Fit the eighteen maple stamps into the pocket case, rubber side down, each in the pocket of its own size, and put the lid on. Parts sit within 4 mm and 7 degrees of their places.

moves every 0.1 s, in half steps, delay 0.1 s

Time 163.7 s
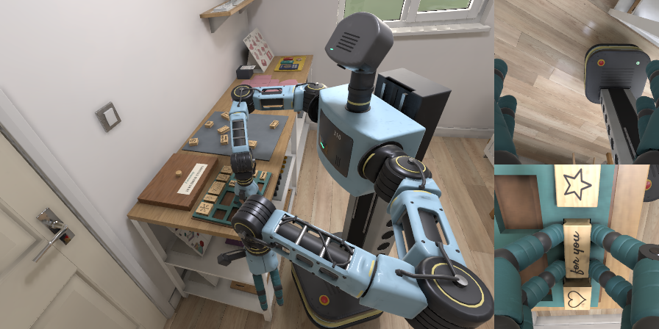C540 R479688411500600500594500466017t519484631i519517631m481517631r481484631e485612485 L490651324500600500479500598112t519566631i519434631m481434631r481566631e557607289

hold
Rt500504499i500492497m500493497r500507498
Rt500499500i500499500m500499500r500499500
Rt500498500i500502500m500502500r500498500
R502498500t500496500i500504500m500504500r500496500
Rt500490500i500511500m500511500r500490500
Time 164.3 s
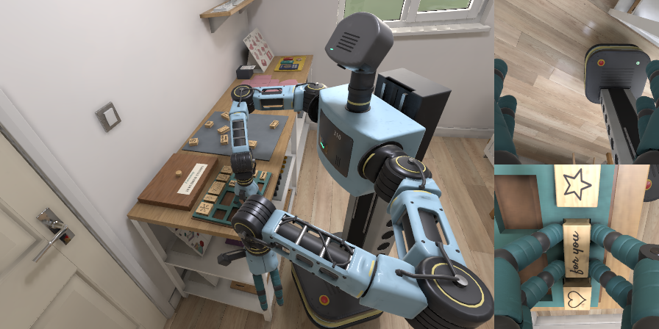C540 R479688411500600500594500466021t519482631i519519631m481518631r481481631e485612485 L490651324500600500479500598112t519566631i519434631m481434631r481566631e557607289

Rt500490500
Rt500493500i500506500m500507500
Rr500497500
hold
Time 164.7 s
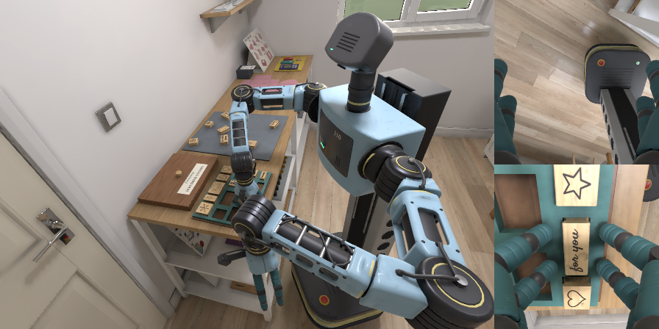C540 R479688411500600500594500466040t519472631i519528631m481528631r481472631e485612485 L490651324500600500479500598112t519566631i519434631m481434631r481566631e557607289

hold
R501496502
R501492502
R501480502
R501460504
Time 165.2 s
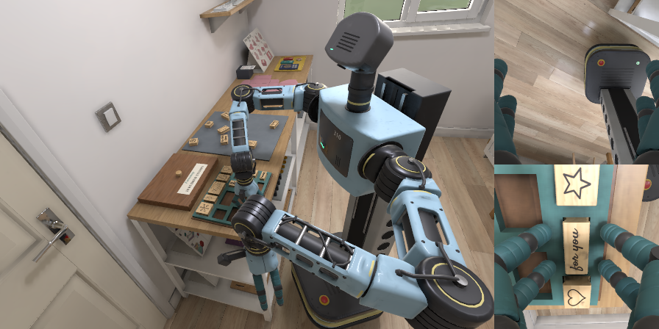C540 R479687411500600500594500466040t519472631i519528631m481528631r481472631e485612485 L490651324500600500479500598112t519566631i519434631m481434631r481566631e557607289

R501446521
R502442548500502500500
R500452582
R500472615500504500500
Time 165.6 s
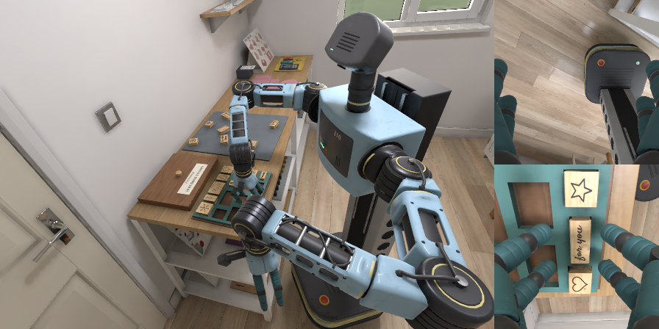C540 R479680415500600500594500465040t519472631i519528631m481528631r481472631e486609488 L490651324500600500479500598112t519566631i519434631m481434631r481566631e557607289

R501486636500506498500e560494624
R502496647500506498500e574502626
R501500651500506498500e587502621
R501500651502506499500
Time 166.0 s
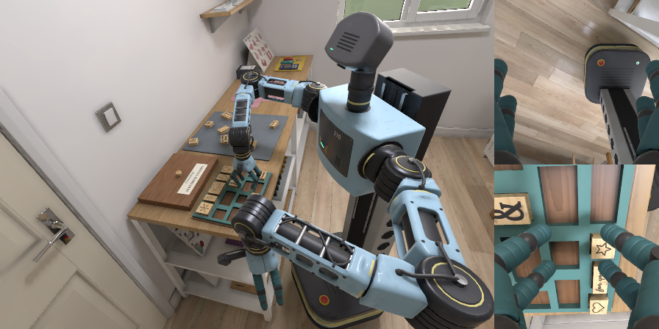C540 R479677436500600499593500463040t519472631i519528631m481528631r481472631e494607507 L490651324500600500479500598112t519566631i519434631m481434631r481566631e558607289

R501500651
R501500651502506499500
R503500651
R503502653502506499500
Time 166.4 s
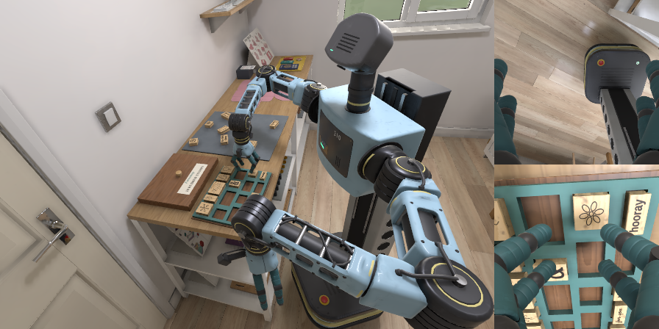C540 R478677463500600499592500460040t519472631i519528631m481528631r481472631e516611529 L490651324500600500479500598112t519566631i519434631m481434631r481566631e557608289

R507502652502506500500
R513500652
R527500649502506500500
R540500646
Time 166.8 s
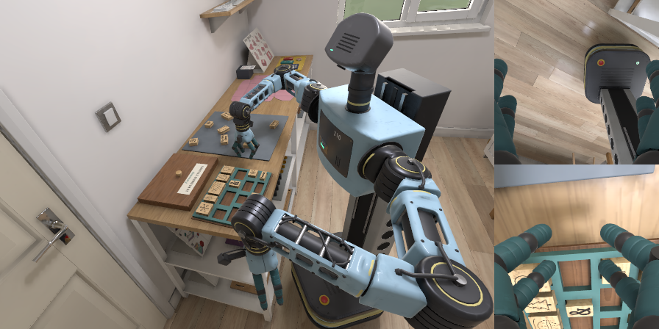C540 R479677484500600499591500458040t519472631i519528631m481528631r481472631e532615536 L490651324500600500479500598112t519566631i519434631m481434631r481566631e557608289

R553500641504506499500
R564500638504506499500e632526498
R572500633502506499500e633528488
R576500631502506499500
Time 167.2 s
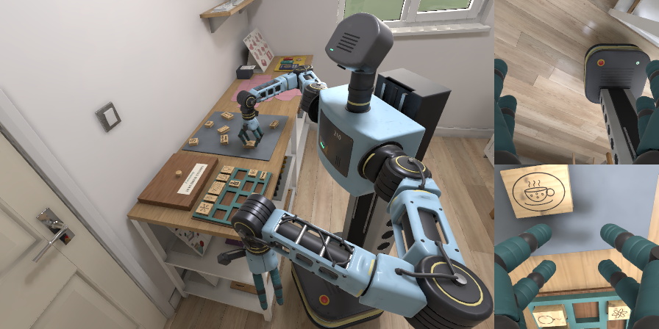C540 R487677506500600499589500455040t519472631i519528631m481528631r481472631e554619539 L490651324500600500479500598112t519566631i519434631m481434631r481566631e557608289

R579502629502506499500
R578502631502506499500
R578500631e588506469
R578500631502506499500e574506469
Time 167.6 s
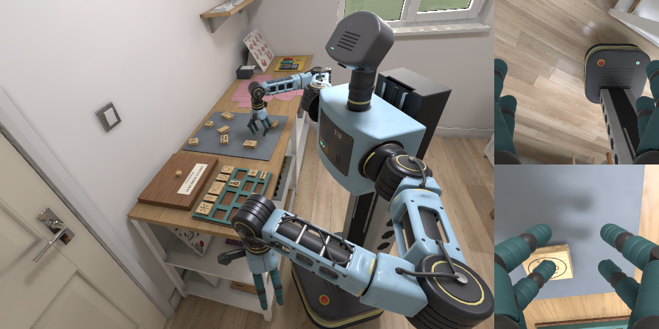C540 R500677529500600499588500452040t519472631i519528631m481528631r481472631e577622534 L490651324500600500479500598112t519566631i519434631m481434631r481566631e557607289

R577500629e561504472
R575500622502506499500e545502476
R567502610
R559502593502504499500
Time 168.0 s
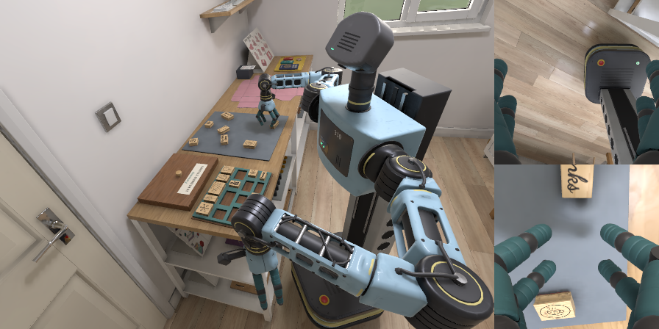C540 R510677547500600499586500450040t519472631i519528631m481528631r481472631e584623530 L490651324500600500479500598112t519566631i519434631m481434631r481566631e557608289

R546508573
R532514551
R521514532502502500500
hold
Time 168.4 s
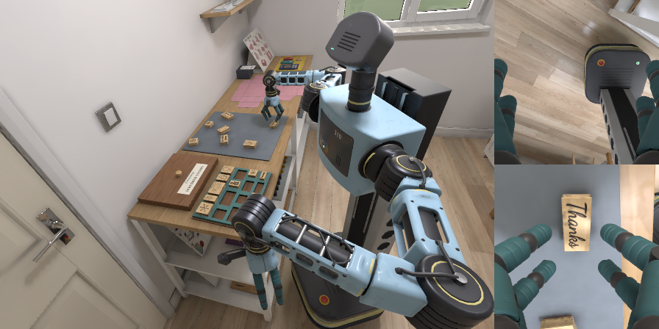C540 R517678558500600500586500449040t519472631i519528631m481528631r481472631e587622529 L490651324500600500479500598112t519566631i519434631m481434631r481566631e557607289

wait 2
R502500500
hold
R502502500
R500512498
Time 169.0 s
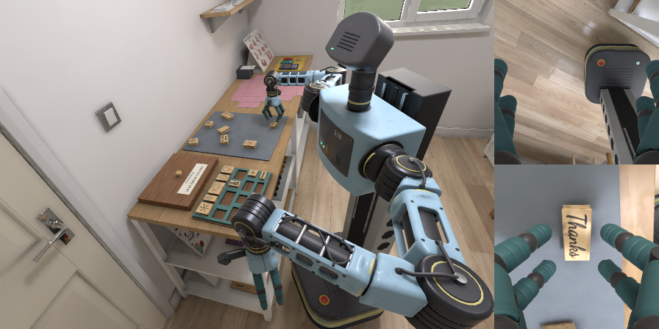C540 R518679560500600500585500448040t519472631i519528631m481528631r481472631e587622528 L490651324500600500479500598112t519566631i519434631m481434631r481566631e557607289

R500524498
R500534498e498510500
R502538499e496516499
R502534499
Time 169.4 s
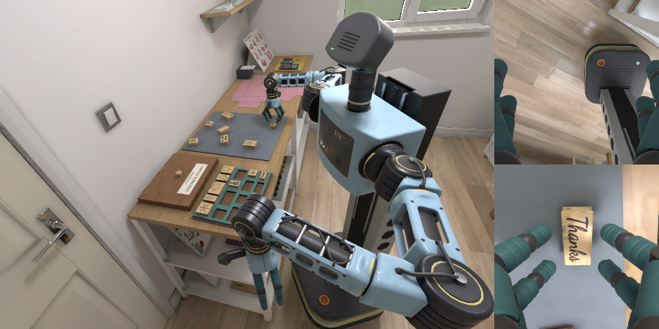C540 R517683560500600500585500448040t519472631i519528631m481528631r481472631e587623528 L490651324500600500479500598112t519566631i519434631m481434631r481566631e557607289

R502528499
R502518499
hold
hold
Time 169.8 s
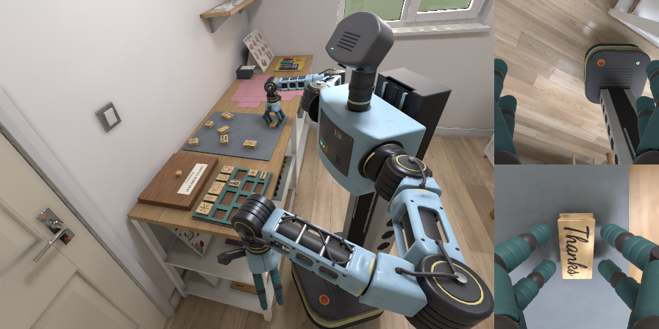C540 R518688559500600500585500448040t519472631i519528631m481528631r481472631e587624528 L490651324500600500479500598112t519566631i519434631m481434631r481566631e557607289

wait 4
R502500499
hold
hold
Rt500505500i500495500m500495500r500505500
R500500498
Rt500505500i500495500m500495500r500505500
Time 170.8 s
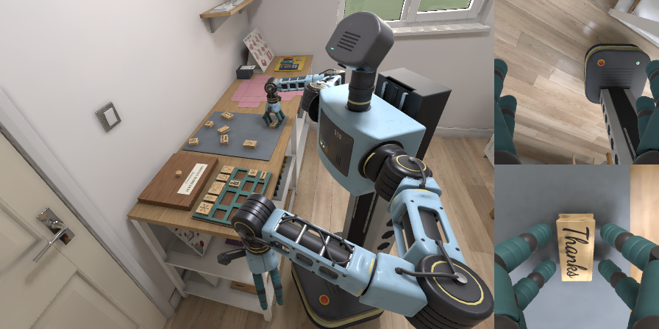C540 R518688559500600500585500448035t519474631i519526631m481527631r481474631e587624528 L490651324500600500479500598112t519566631i519434631m481434631r481566631e557607289

Rt500505500i500495500m500495500r500505500
R502500499t500505500i500495500m500495500r500505500
R502496499t500503500i500498500m500495500r500505500
R502480499t500503499i500496499m500496499r500504499
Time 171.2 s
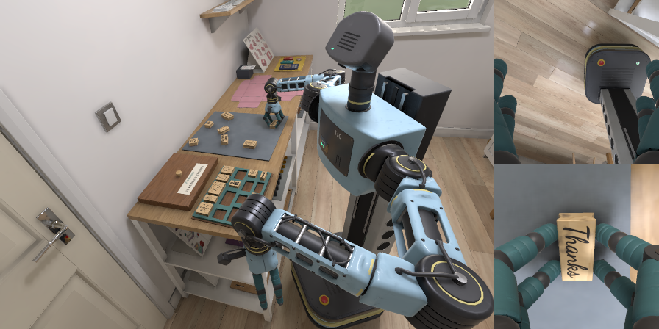C540 R517688559500600500585500448027t519478631i519522631m481522631r481478631e587624528 L490651324500600500479500598112t519566631i519434631m481434631r481566631e557607289

R500460498t500506498i500490497m500491497r500509497
R497438489500498500500t500510496i500484494m500485494r500514494
R488428474i500484494r500514495e497488503
R471440443500496500500e495494505
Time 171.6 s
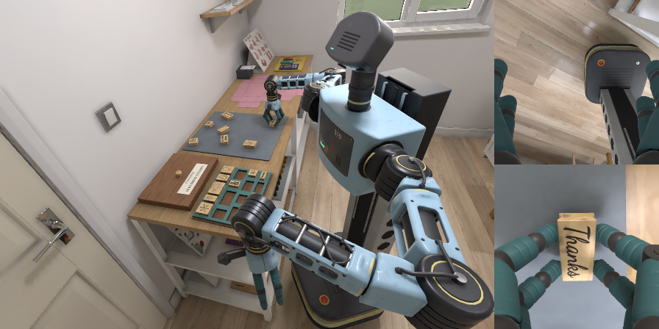C540 R517683559500600500585500448025t519480631i519521631m481521631r481480631e587623528 L490651324500600500479500598112t519566631i519434631m481434631r481566631e557607289

R454462412500496500500e483500510
R441482388498494500500e473500516
R434492376498494500500e459498523
R432496369498494500500e444502527
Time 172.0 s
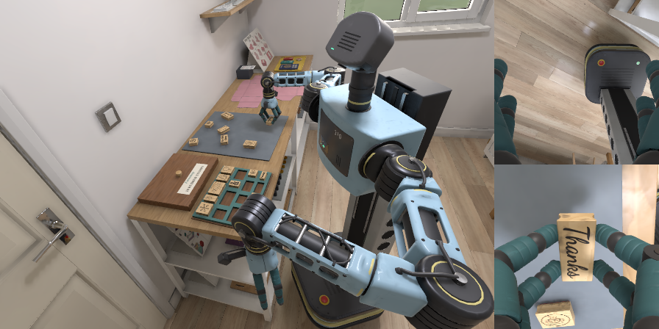C540 R510676545500600501587500450025t519480630i519521631m481521631r481480631e584622530 L490651324500600500479500598112t519566631i519434631m481434631r481566631e557607289

R430500367498494500500
R430500367498494500500
R432500369498494501500
R432500368498494501500e394488529
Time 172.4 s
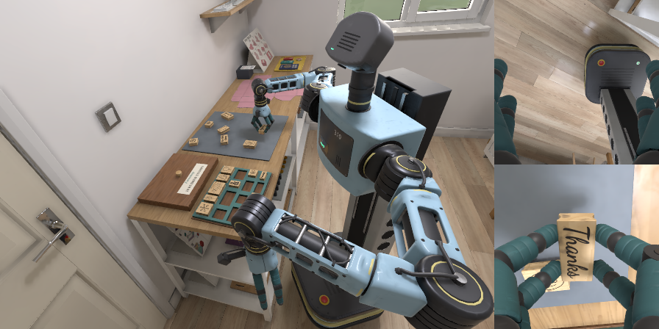C540 R500676527501600501588500453025t519480630i519521631m481521631r481480631e576622534 L490651324500600500479500598112t519566631i519434631m481434631r481566631e557607289

R432500368498494501500e383486524
R433500366498494501500e370482517
R433498366500494502500e358480506
R442498362500494502500
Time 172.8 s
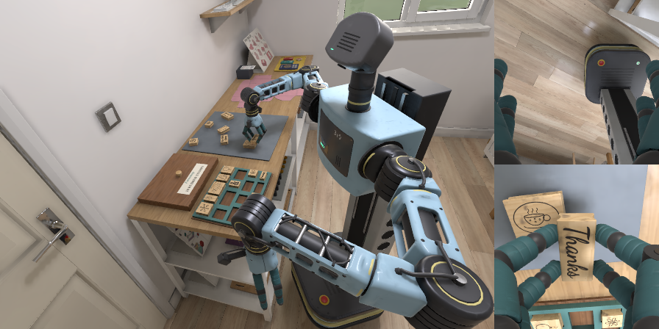C540 R487676503500600501590500456025t519480630i519521631m481521631r481480631e552618539 L490651324500600500480500598112t519566631i519434631m481434631r481566631e557607289

R455498359500494502500
R476500356498494501500
R498500353
R517500352498494501500
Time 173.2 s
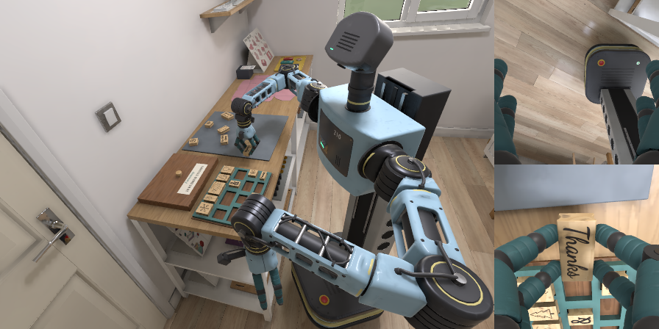C540 R480676484500600501591500459025t519480630i519521631m481521631r481480631e535615537 L490651324500600500479500598112t519566631i519434631m481434631r481566631e557607289

R529498353498494500500
R537498355498494500500
R538500359498494500500e386474422
R537502371e396476414
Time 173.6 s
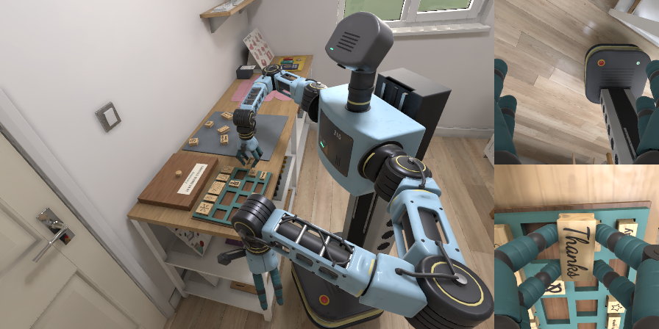C540 R483676461500600501592501462025t519480630i519521631m481521631r481480631e516611529 L490651324500600500479500598112t519566631i519434631m481434631r481566631e557607289

R533506387496496501500e412482414
R525520416496496499500
R518534445
R509540473498498500500
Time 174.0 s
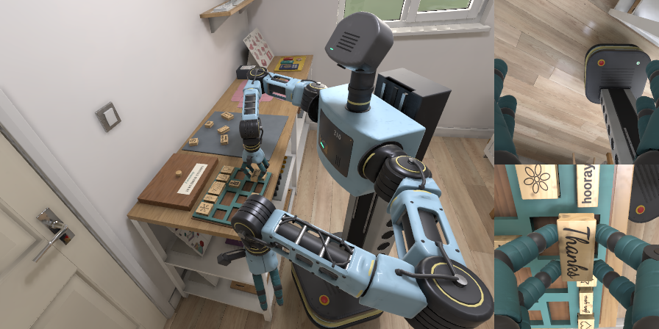C540 R488677442500600501593501464025t519480630i519521631m481521631r481480631e501608516 L490651324500600500479500598112t519566631i519434631m481434631r481566631e557607289

R505534489
hold
hold
R502502500
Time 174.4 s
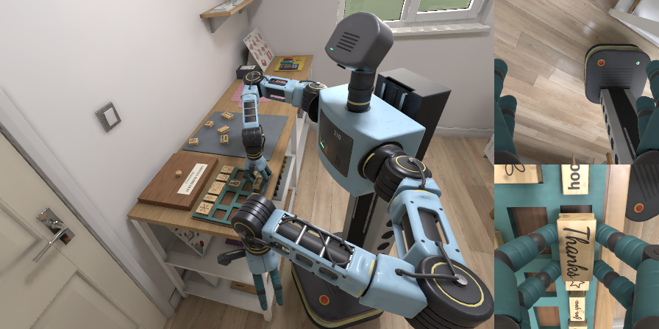C540 R489682438500600501594500465025t519480630i519521631m481521631r481480631e497609512 L490651324500600500480500598112t519566631i519434631m481434631r481566631e557607289

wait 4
R501500502
hold
hold
R501508502
R501514502
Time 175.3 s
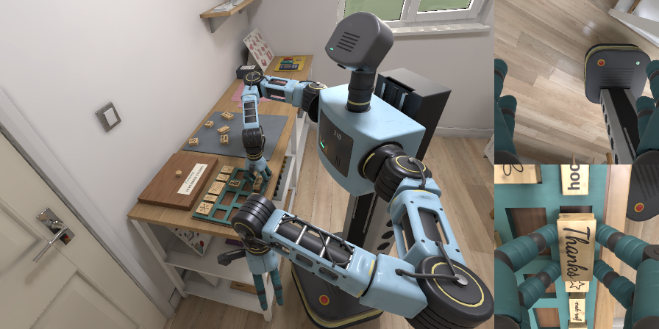C540 R489683438500600500594500465025t519480630i519521631m481521631r481480631e497610512 L490651324500600500479500598112t519566631i519434631m481434631r481566631e557607289

R500520502
R501522502
R502522500
R502520500
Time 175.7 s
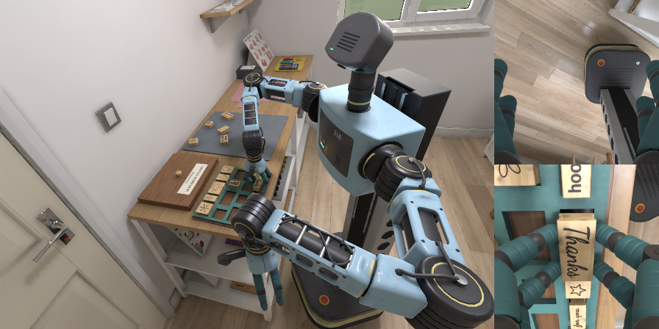C540 R489686439500600500594500465025t519480630i519521631m481521631r481480631e497611512 L490651324500600500479500598112t519566631i519434631m481434631r481566631e557607289

R502514500
hold
hold
hold
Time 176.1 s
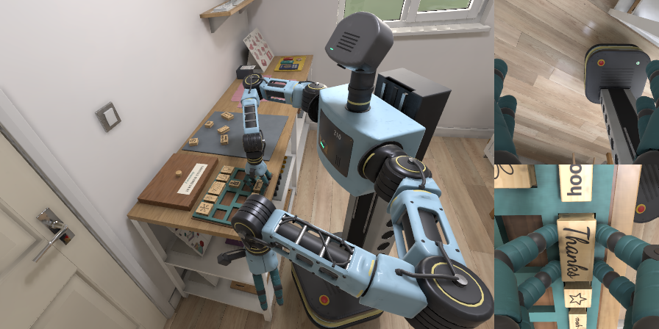C540 R489688438500600500594500465025t519480630i519521631m481521631r481480631e497612511 L490651324500600500479500598112t519566631i519434631m481434631r481566631e557607289

hold
Rt500504499i500492498m500493498r500507498
R502498500t500499500i500499500m500499500r500499500
Rt500498500i500502500m500502500r500498500
Rt500496500i500504500m500504500r500496500
Rt500490500i500511500m500511500r500490500
Rt500479500i500522500m500522500r500478500
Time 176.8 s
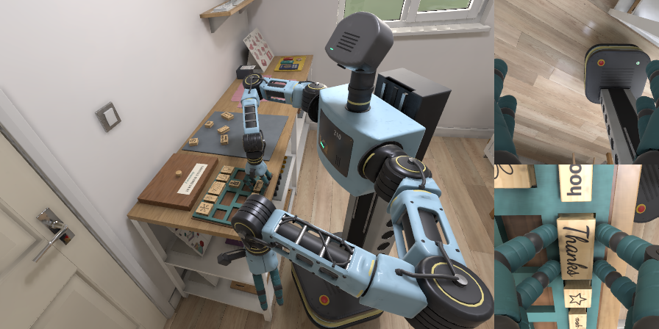C540 R489688438500600500594500465035t519474631i519525631m481525631r481475631e497612511 L490651324500600500479500598112t519566631i519434631m481434631r481566631e557607289

Ri500519500m500519500r500481500
hold
Rm500505500
Rr500498500
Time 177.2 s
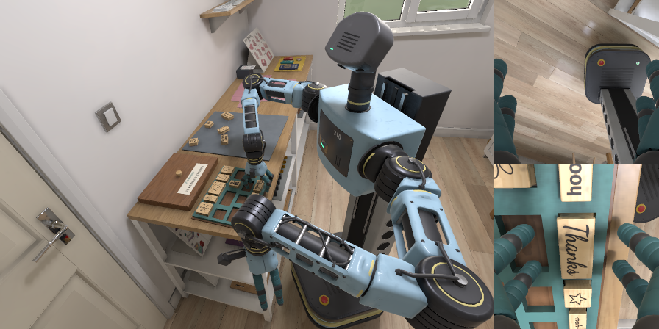C540 R489688438500600500594500465071t519456631i519543631m481544631r481456631e497612511 L490651324500600500479500598112t519566631i519434631m481434631r481566631e557607289

R502496500
R502494500
R501480502
R501462502
R494446515
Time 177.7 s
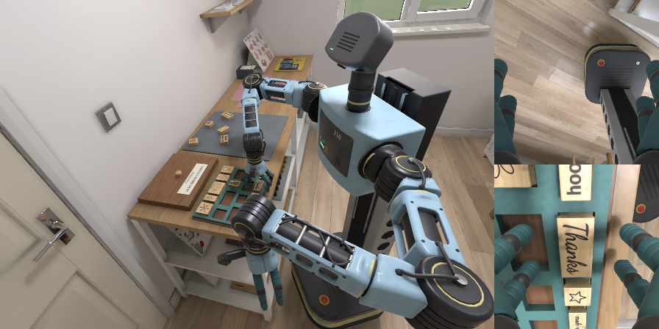C540 R489687438500600500594500465071t519456631i519544631m481544631r481456631e497612512 L490651324500600500479500598112t519566631i519434631m481434631r481566631e557607289

R482442539
R468452568
R455472596
R450486615
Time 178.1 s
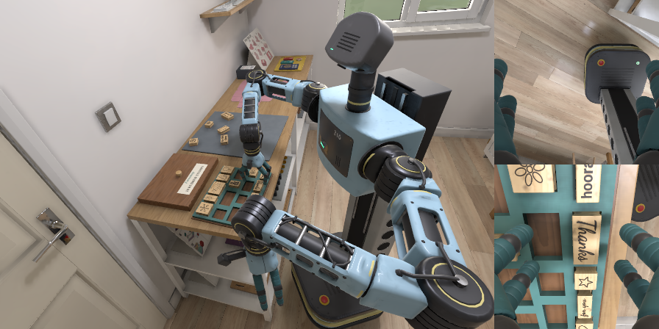C540 R487679443500600500594500465072t519456631i519544631m481544631r481456631e502609517 L490651324500600500479500598112t519566631i519434631m481434631r481566631e557607289

R453496628
R462498637
R477500641
R491500642
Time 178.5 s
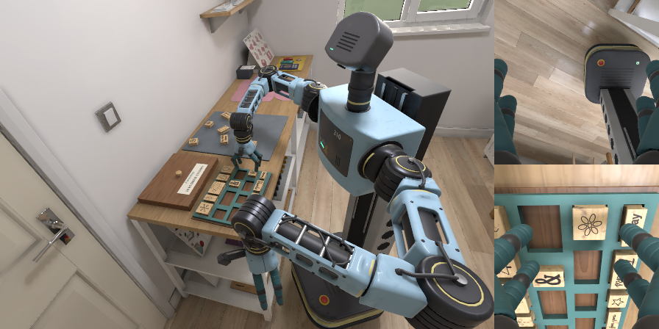C540 R478677465500600499594499465072t519456631i519544631m481544631r481456631e520612531 L490651324500600500479500598112t519566631i519434631m481434631r481566631e557607289

R505500644
R513502644
R517502645e613526524
R519502639502500500500e603528516
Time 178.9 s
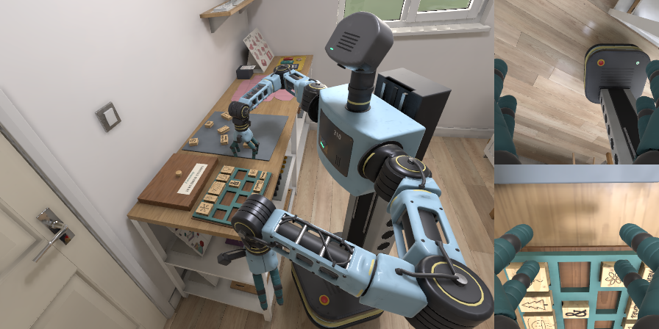C540 R478677487500600499594500465072t519456631i519544631m481544631r481456631e539615538 L490651324500600500479500598112t519566631i519434631m481434631r481566631e557607289

R519500631
R518502616
R516504601
R511508579
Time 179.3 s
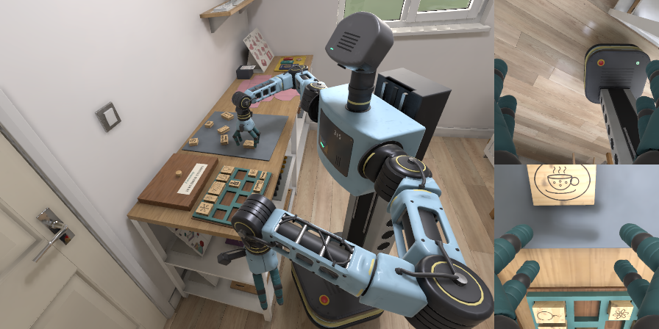C540 R481677508500600499594500465072t519456631i519544631m481544631r481456631e552619539 L490651324500600500479500598112t519566631i519434631m481434631r481566631e557607289

R508514558
R506514534
R504510517
hold
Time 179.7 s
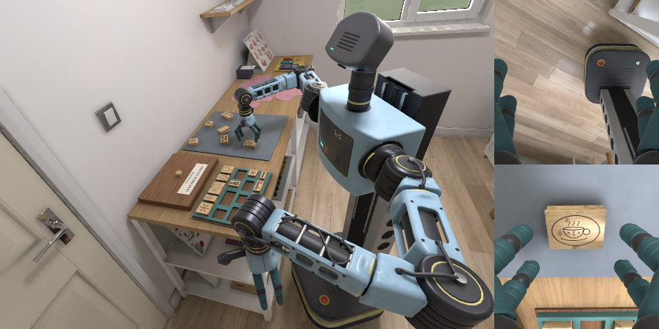C540 R482679517500600499594500465072t519456631i519544631m481544631r481456631e555619539 L490651324500600500479500598112t519566631i519434631m481434631r481566631e557607289

hold
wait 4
R503498497
hold
hold
